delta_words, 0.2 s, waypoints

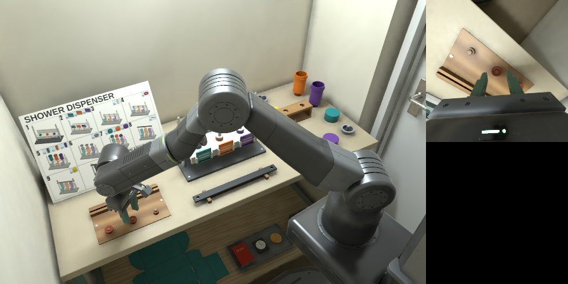R -277 858 634, 0 100 0, -34 0 -94, 41. Base. Camera 907, -2 67 74, 100 3 0

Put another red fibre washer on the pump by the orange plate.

R right 1 down 10 away 1 B500500500
